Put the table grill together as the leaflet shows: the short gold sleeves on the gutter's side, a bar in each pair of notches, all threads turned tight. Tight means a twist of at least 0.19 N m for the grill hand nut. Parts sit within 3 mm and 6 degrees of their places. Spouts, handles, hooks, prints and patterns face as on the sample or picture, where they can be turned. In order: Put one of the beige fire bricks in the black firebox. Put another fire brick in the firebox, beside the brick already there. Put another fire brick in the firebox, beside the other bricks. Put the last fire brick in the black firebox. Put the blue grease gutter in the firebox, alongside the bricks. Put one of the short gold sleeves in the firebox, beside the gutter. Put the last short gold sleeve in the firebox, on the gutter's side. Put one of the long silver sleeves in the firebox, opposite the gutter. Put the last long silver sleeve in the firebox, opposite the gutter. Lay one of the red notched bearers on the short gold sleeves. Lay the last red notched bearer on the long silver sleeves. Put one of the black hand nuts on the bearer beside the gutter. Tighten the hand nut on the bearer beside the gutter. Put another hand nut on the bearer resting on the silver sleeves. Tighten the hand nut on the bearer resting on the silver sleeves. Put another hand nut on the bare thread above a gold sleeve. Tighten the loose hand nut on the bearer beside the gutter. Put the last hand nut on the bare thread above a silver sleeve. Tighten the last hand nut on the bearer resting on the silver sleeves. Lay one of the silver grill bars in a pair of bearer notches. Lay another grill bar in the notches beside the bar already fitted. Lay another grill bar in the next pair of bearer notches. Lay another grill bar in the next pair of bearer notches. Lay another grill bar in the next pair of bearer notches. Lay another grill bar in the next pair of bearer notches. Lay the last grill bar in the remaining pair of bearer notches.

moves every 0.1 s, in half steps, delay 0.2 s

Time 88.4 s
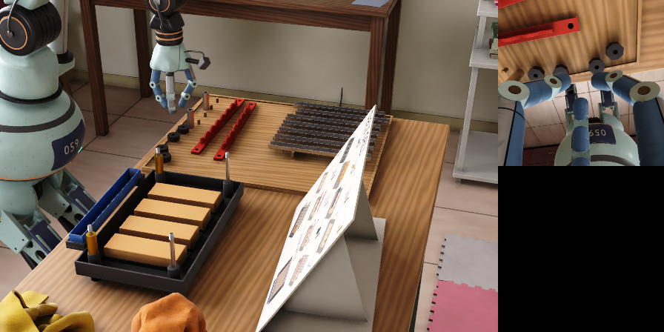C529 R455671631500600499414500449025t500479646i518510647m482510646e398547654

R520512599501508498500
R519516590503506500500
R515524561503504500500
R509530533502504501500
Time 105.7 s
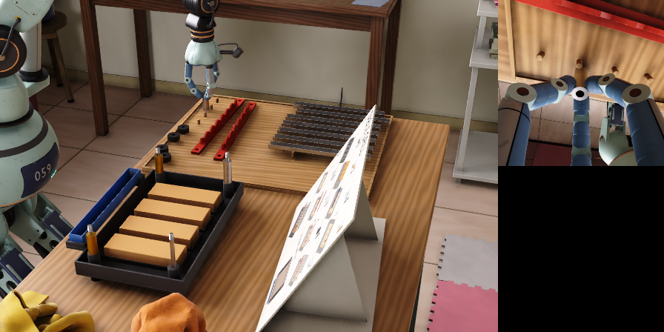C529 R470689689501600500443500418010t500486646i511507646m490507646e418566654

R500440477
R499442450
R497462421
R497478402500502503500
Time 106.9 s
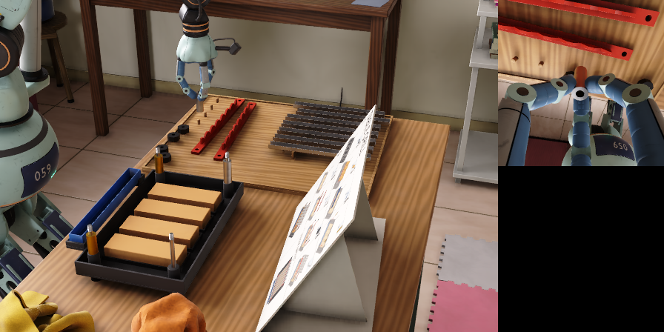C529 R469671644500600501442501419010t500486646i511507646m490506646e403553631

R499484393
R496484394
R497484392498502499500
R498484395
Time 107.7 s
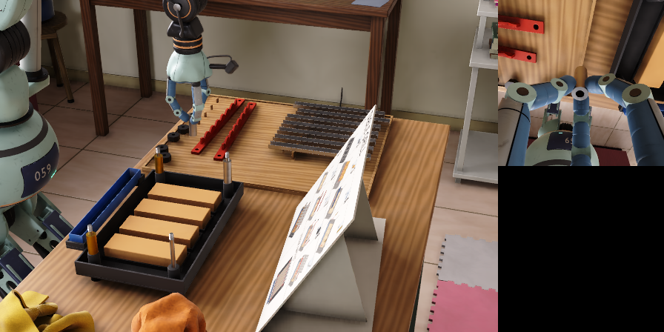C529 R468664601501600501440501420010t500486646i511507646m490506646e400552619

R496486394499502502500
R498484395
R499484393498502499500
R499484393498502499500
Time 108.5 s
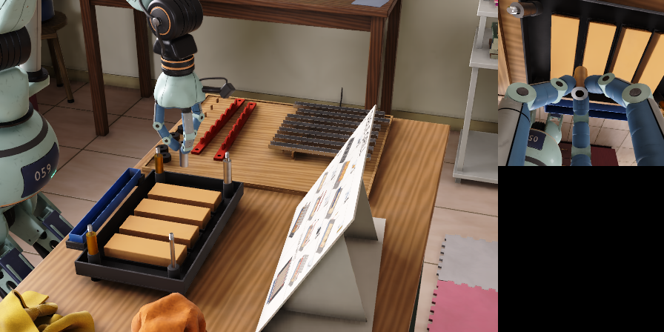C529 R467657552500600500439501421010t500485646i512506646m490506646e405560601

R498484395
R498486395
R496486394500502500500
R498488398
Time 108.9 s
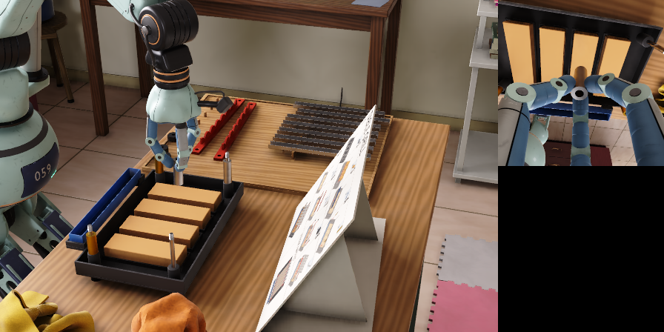C529 R466654529500600500438500422011t500485646i512506646m489506646e408569589

R499490399
R499502419
R499518450
R500518477
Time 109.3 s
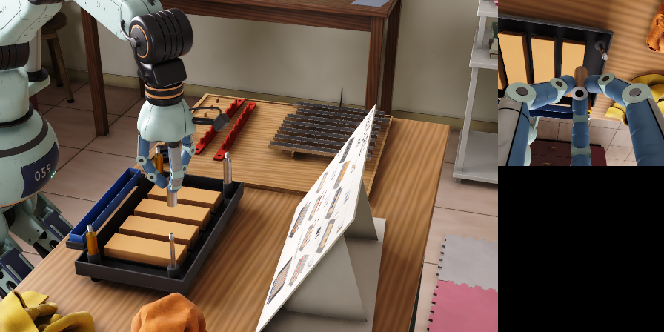C529 R466651506500600501437500422011t500485646i512506646m489506646e411585573

R501508493
R501502498
hold
hold
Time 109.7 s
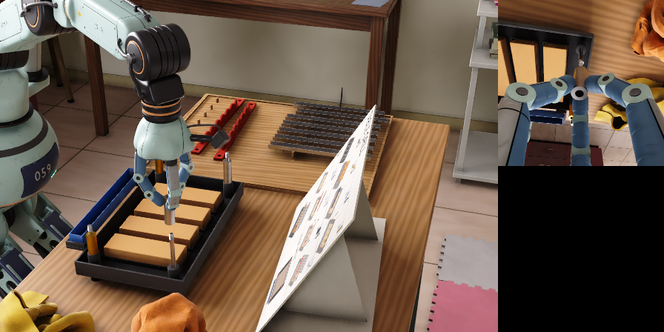C529 R465654499500600500437500422011t500485646i512506646m489506646e412594568

hold
R500512500501500498500
R498522499504500495500
R498524499
R498520499501500498500
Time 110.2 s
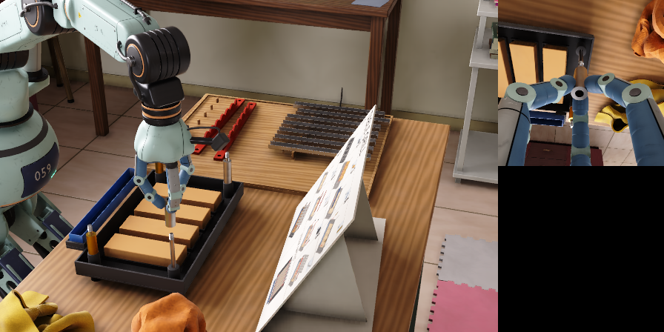C529 R466656499501600501437501422011t500485646i512506646m489506646e412594568

R500518500t500514493i488490492m511490492
R500514500
R500508500
hold
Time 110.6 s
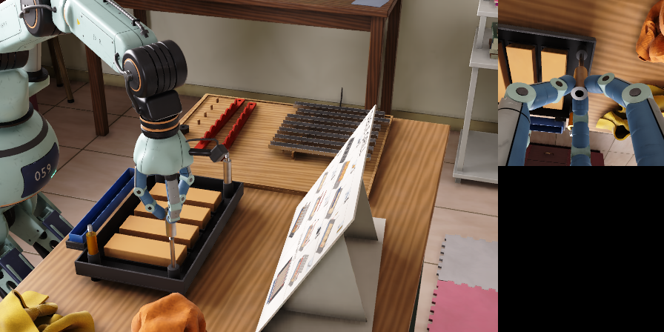C529 R465661499502600502437503422011t500485646i512506646m489506646e412595567

hold
hold
R500512500
R500526500
R500536500
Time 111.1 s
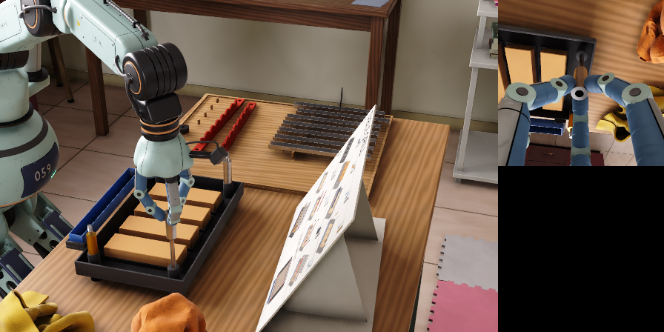C529 R465661499502600502437503422011t500485646i512506646m489506646e412595567

R500540500
R500538500
R500536500
R500530500
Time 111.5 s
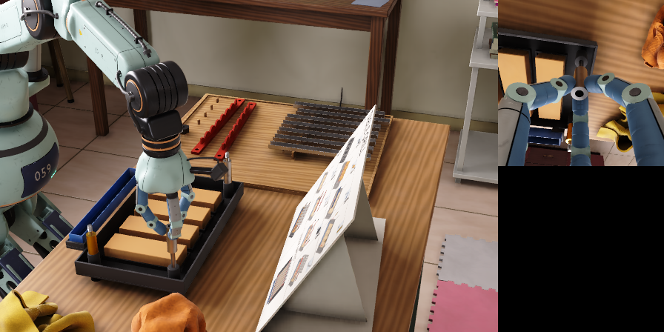C529 R465668499502600502437503422011t500485646i512505646m489506646e412596567

R500522500
R500518500
R500514500
R502508501
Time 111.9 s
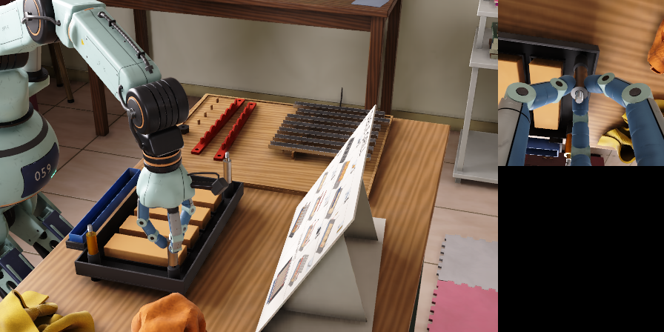C529 R465675499502600502437503422011t500485646i512505646m489506646e413598566

hold
R500500500
hold
Rt500511495i491493495m508492495
Rt500504498i497498498m503497498
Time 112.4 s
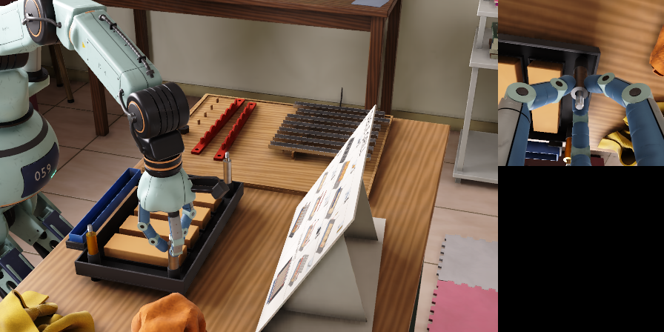C529 R466677499502600502437503422011t500485646i512506646m489506646e413598566

Rt500499500i501500500m499501500
Rt500497500i503501500m497501500
Rt500496500i504502500m496502500
hold
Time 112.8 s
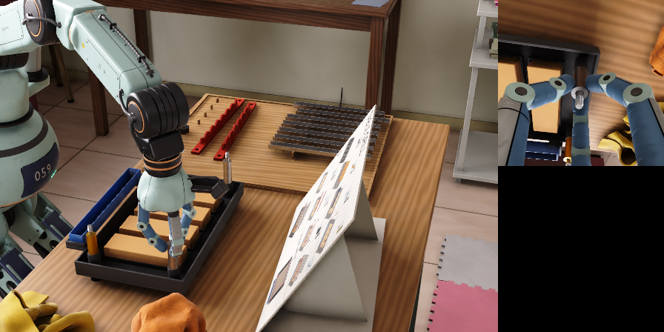C529 R466677499502600502437503422013t500484646i513506646m488506646e413598566

Ri502502500m497502500
Ri501502500m497502500
Ri501502500
Rt500499500
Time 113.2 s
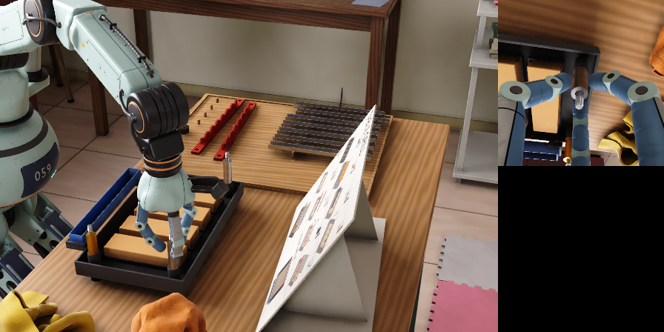C529 R466677499502600502437503422021t500480646i517508646m484508646e413598566

R500498500
R500486500
R500474500
R500468500
R500470500
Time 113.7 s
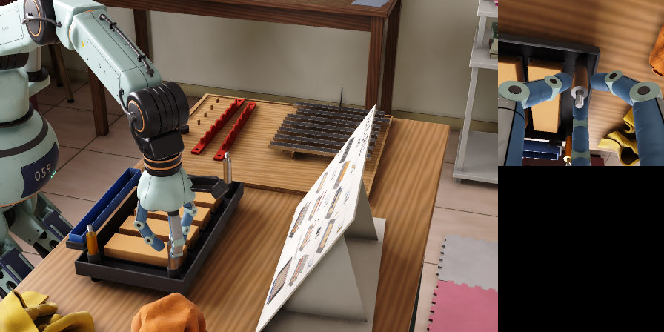C529 R466676499502600502437503422024t500479646i517510646m482510646e413598566

R500480500
hold
hold
hold
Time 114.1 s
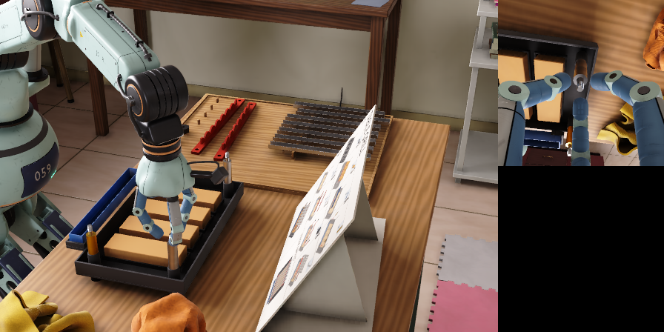C529 R466670499502600502437503422025t500479646i517510646m482510646e412596567

Rt500497501i503502501m497502501
Rt500482505i516509505m485509505
Rt500463505i534520505m466520505
Rt500453500i545526500m455526500
Rt500460495i538522495m462522495
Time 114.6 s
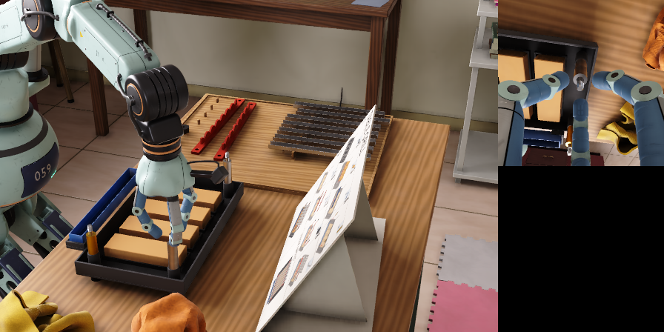C529 R466670499502600502437503422036t500473649i522513648m478512648e412596567

Rt500476495
Rt500487497
hold
hold
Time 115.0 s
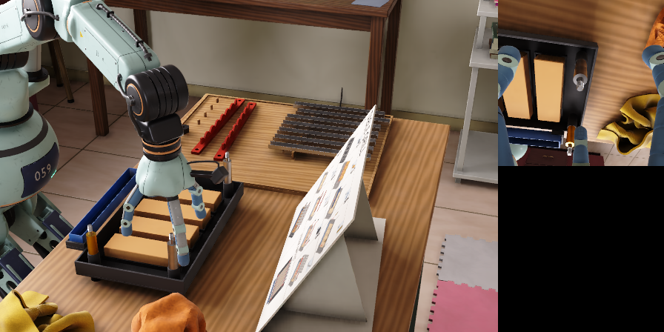C529 R466670499502600502437503422140t500423648i568539648m432539648e412596567

Rt500501500
R501496508500496500500t500514500i489494500m511494500
R504490524500492500500t500513500
R508488548500484500500t500511500i490494500m510495500
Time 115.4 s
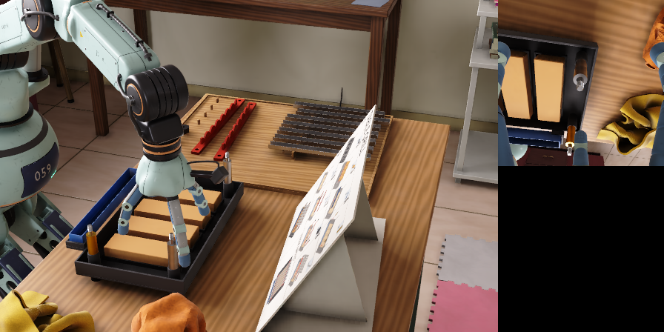C529 R466670499502600502437503422142t500417646i571541646m429540646e412596567

R513490573500474500500t500507500i491494500m509495500
R515496589498468499500t500506500i490494500m510494500
R516500601498464499500t500505500i490494500m510494500
R518502602500464500500t500506500i490495500m510494500
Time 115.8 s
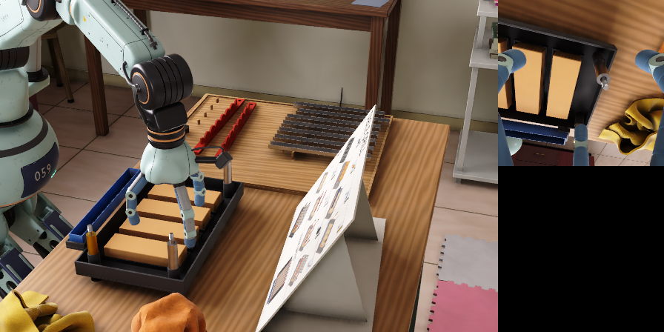C529 R467668509502600502447503415117t500433647i557533647m443533647e413587573

R518502602500462500500t500507500i490494500m510494500
R518502602500462500500t500508499i490494499m510494499
R516502601500464500500t500509500i490494495m510494495
R518504602500464500500t500509500i490494491m510494491
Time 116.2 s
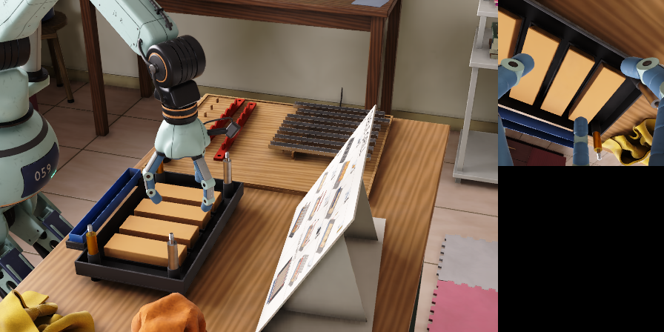C529 R471668531502600501472502404092t500441647i545526647m455526647e412574587

R517504599500464500500t500509500i488494487m511494487
R517502599502464501500t500511495i490494491m510494491
R518502602502464501500t500512491i491495495m509495495
R518504602500464500500t500512488i491495498m509495498
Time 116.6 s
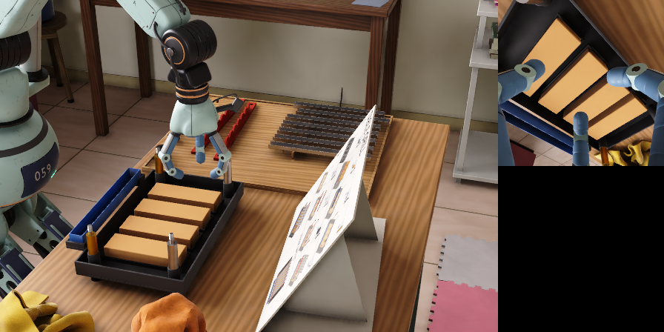C529 R475669553502600501500501400063t500452647i531518638m469518638e412566598

R516506604500464500500t500512490i489494499m511494499
R518510602500462500500t500509495i491495500m509495500
R518514602500462500500t500507498i496497500m504498500
R517518599500464500500t500505500i497498500m503498500
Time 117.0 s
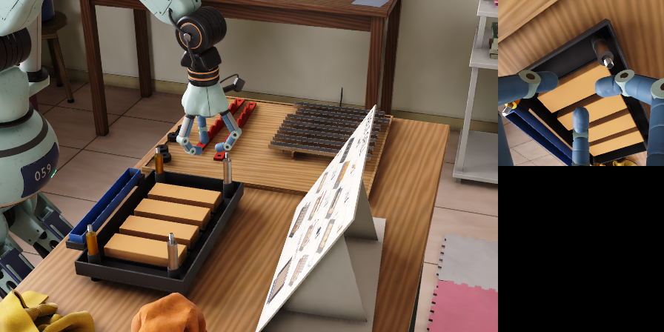C529 R478670575501600501527500404035t500468634i519511633m481511633e411562607

R518518602500464500500t500504500
R518516602502464501500t500507500
R518518602502464501500t500507500
R517518599500464500500t500506500
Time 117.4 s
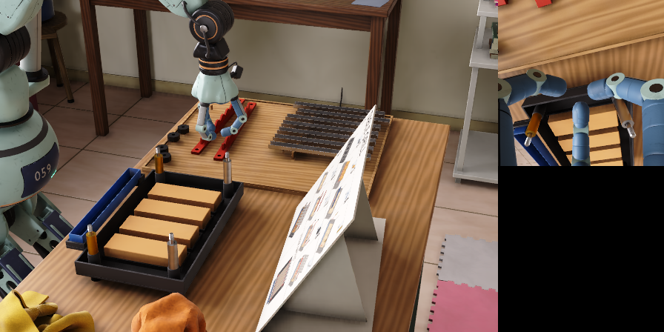C529 R482674597501600500552499415021t500476633i514508633m486508633e413561616

R516518601500464500500t500500499i499499499m501499499
R518518602500464500500t500502498i496498497m505497497
R518518602501462498500t500502500i500501500m500501500
R516518601503464500500i501501501m499501501
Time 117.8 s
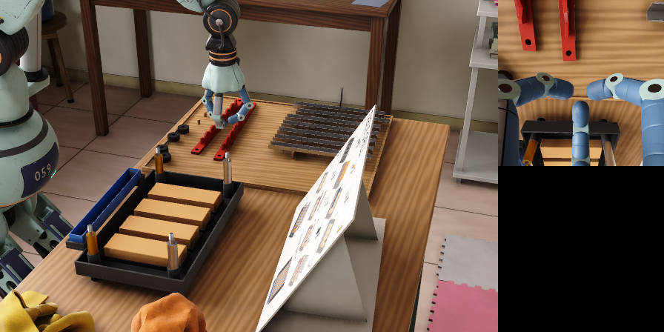C529 R485677619500600500574500432015t500483633i513507632m487507633e416562623

R518516602502464501500
R517520596500464500500
R516522595500466500500
R512526574500474500500
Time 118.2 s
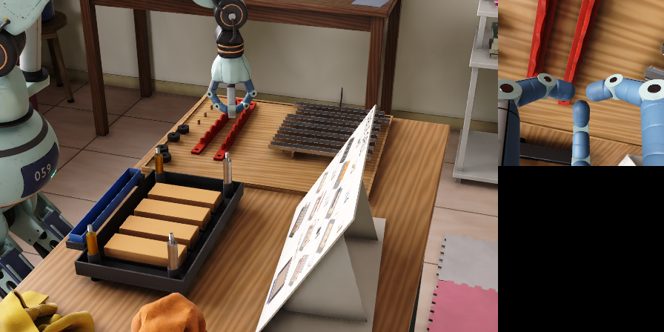C529 R489681638500600500588500452013t500485632i512507632m488507632e421566632

R508532545500484500500
R503526518503492500500
R501512506
R500502500
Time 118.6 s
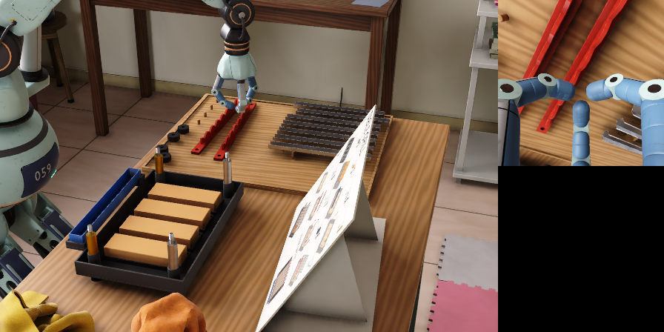C529 R492687657500600499596500474014t500485632i513508632m487508633e426571640

hold
hold
R501518498
R501536498
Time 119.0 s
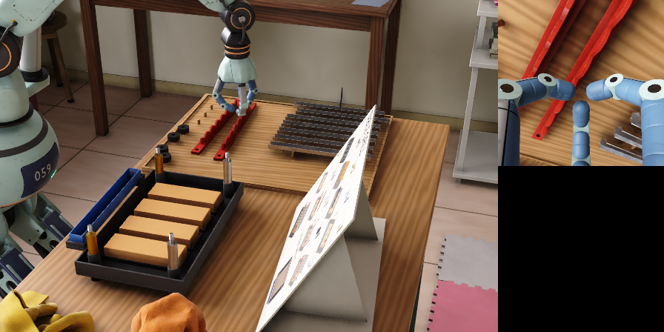C529 R492688658500600500597500475014t500485632i513508632m487508633e427572640

R500542500
R500538500
R498532499
R500526500
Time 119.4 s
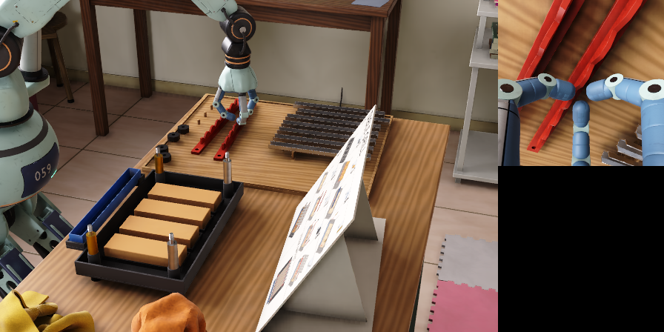C529 R492695658500600500597500475014t500485632i513508632m487508633e429575640

R500514500
R500504500
hold
Ri501500501m499501501
Rt500504501i497498501m503498501
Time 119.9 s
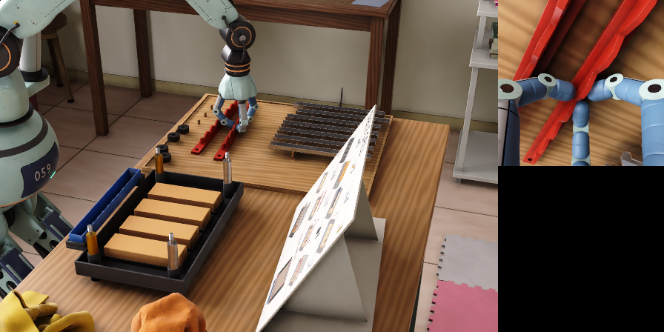C529 R492699658500600500597500475013t500485632i513507632m488507632e431577641

hold
R500506500t500504500i496498500m504498500
Rt500499500i500500501m504497500
Ri501500500m504497500
Rm504497500
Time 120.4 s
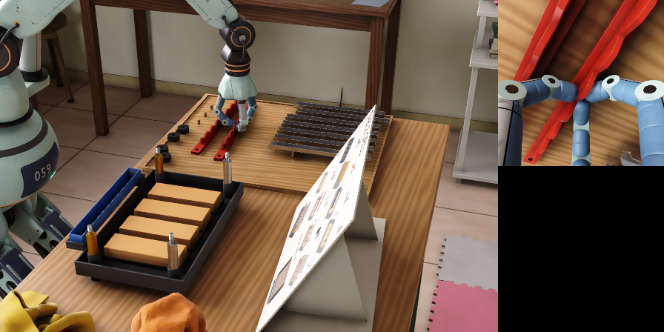C529 R492699658500600500597500475007t500488632i510506632m490506632e431577641

Rm504497500
Ri499500500m500499500
Rt500508496i490495493m508494493
Rt500515490i481490484m517490483
Rt500519486i478487478m522486476
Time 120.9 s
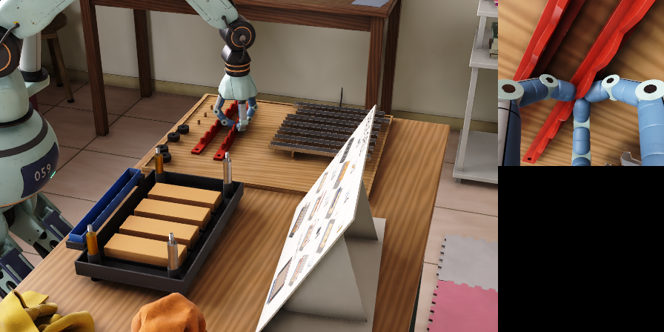C529 R492699658500600500597500475005t500486632i510505632m494504632e431577641

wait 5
R500502500
R500488500
R498468499
R494442488
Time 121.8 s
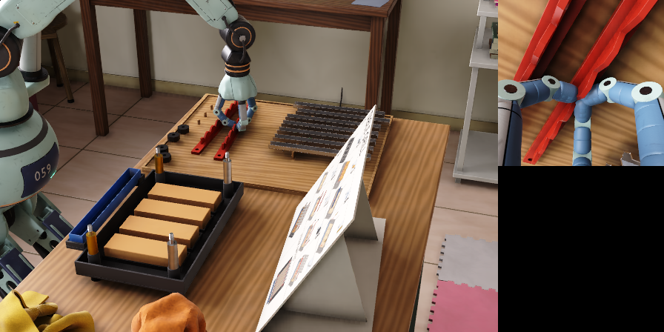C529 R492699658500600500597500475002t500488631i507505631m495505631e431577641

R486426470498500499500t500518485i479487477
R474434443m521485475
R462452417
R457462404500502500500
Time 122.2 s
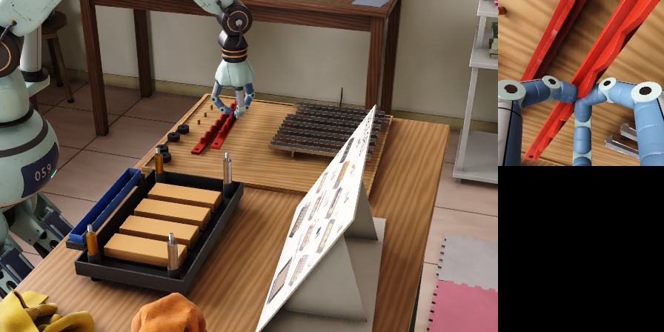C529 R490688653501600500597499475001t500489632i506505631m496505631e426571638

R457466404
R456466405
R458466406
R457464404
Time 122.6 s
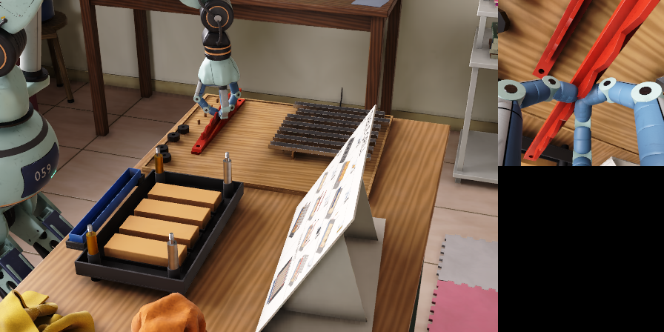C529 R481680633501600500597499474001t500489632i506505631m496505631e416561629

R457464404498502499500
R457464404
R454466404
R456466405
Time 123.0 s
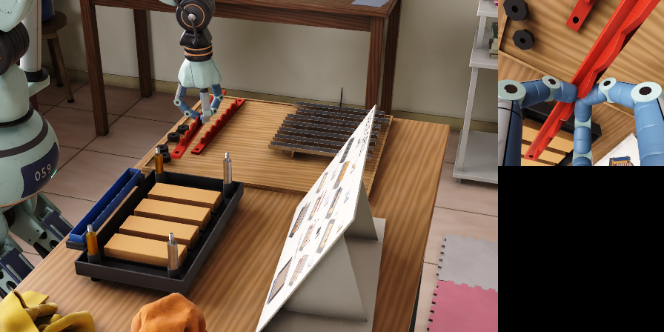C529 R473674615502600500596498473001t500489632i506505631m496505631e406555622

R457468404
R457472401
R455480399498502499500
R455484399
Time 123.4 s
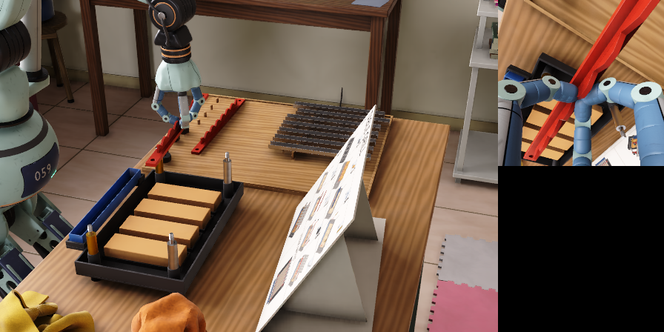C529 R462666591502600500596498473001t500489632i506505631m496505631e397551618

R455488399
R455488397
R455490399
R457492404497502500500
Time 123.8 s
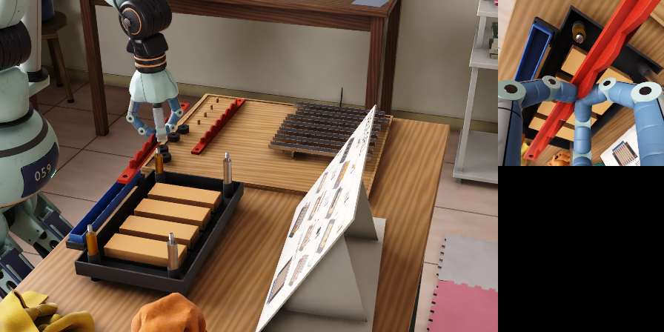C529 R452663570503600500596497472001t500489632i506505631m496505631e394550613

R460498413
R472512439
R486522466
R496516486
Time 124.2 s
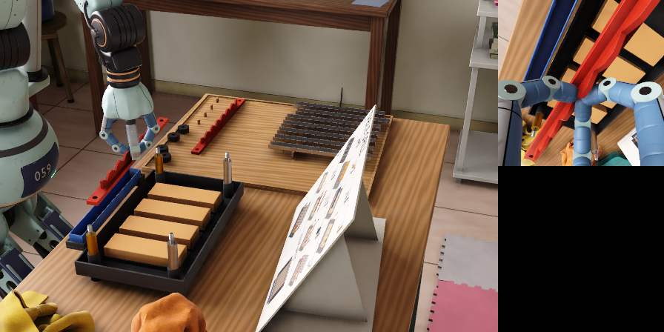C529 R443663550503600500596497472001t500489632i506505631m496505631e393552606

R498504496
hold
hold
R499510502
R497522500497500500500
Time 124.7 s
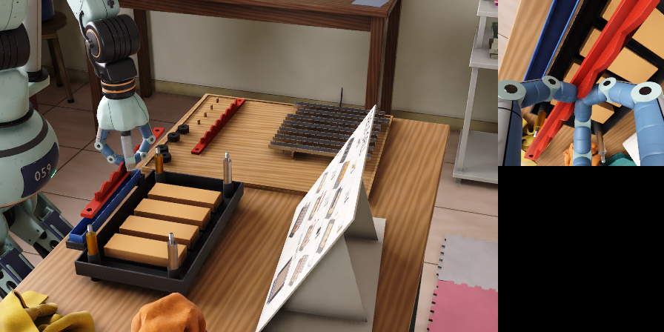C529 R442666547503600499596497472001t500489632i506505631m496505631e394554602

R496526499
R497524500
R497520500
R499516502
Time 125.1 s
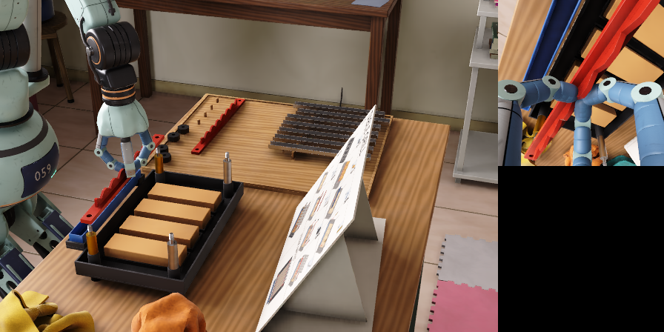C529 R441670547503600498596496472001t500489632i506505631m496505631e395555601

R499514502
R500510500
R500504500
R500500500
